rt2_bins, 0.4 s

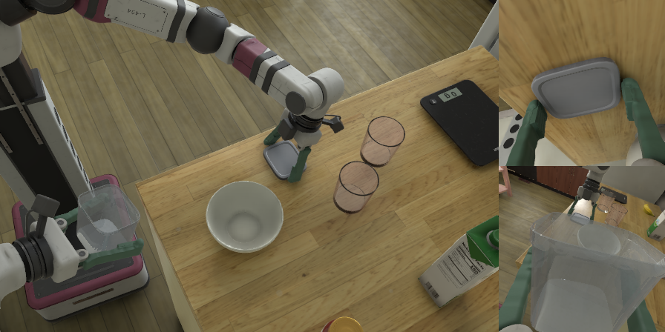R 469 195 191, -27 87 -41, 95 30 1, 89. L 350 562 16, 2 -29 -96, 100 9 0, 94. Camera 836 235 888, -48 24 -84, 38 92 5

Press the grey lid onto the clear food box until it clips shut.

0 128 128 128 128 128 128 87 128 128 128 128 128 128 56
